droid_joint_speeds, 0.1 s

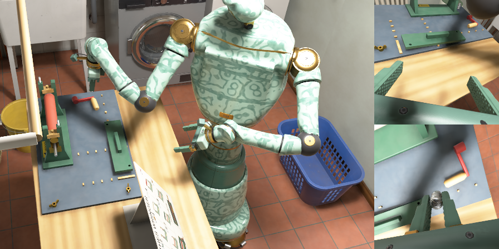R joints 47 10 80 119 29 -165 -149, 189 -587 181, 5 -12 -99, -91 -42 1, 19. L joints 63 21 -91 110 70 -36 8, 330 -137 173, 0 -85 -53, -100 -1 1, 110. Torso joints 438. Base. Camera 1549 125 1532, -69 -14 -71, -29 95 9

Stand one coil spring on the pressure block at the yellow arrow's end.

[0.51, -0.05, -0.44, -0.38, -0.90, 0.51, -0.25, 1.00, 0.00, 0.00, 0.00, 0.01, 0.00, -0.01, 0.01, 0.00, -0.003, 0.000, 0.000, 0.00]
